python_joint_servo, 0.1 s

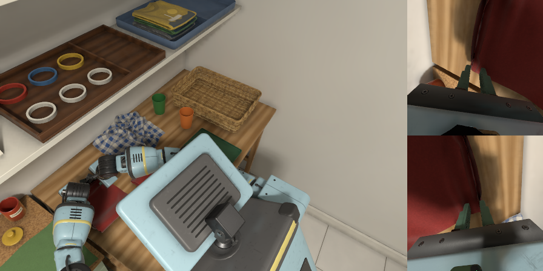R joints 123 4 -94 49 70 -66 -39, 756 -48 825, 49 0 -87, 87 -1 49, 22. L joints 124 11 -96 56 71 -65 -40, 757 91 828, 50 0 -87, -87 1 -50, 22. Torso joints 300. Base. Camera 74 288 1867, 33 -59 -74, -83 -56 7
right.servo_j([2.144, 0.064, -1.642, 0.849, 1.217, -1.152, -0.677])
right.gripper.move(0.022)
left.servo_j([2.166, 0.188, -1.674, 0.969, 1.237, -1.130, -0.701])
left.gripper.move(0.022)
torso.move(0.300)
base.move(0.000, 0.000, 0.000)

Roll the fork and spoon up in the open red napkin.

right.servo_j([2.151, 0.060, -1.635, 0.842, 1.227, -1.168, -0.688])
left.servo_j([2.172, 0.191, -1.668, 0.974, 1.245, -1.140, -0.704])
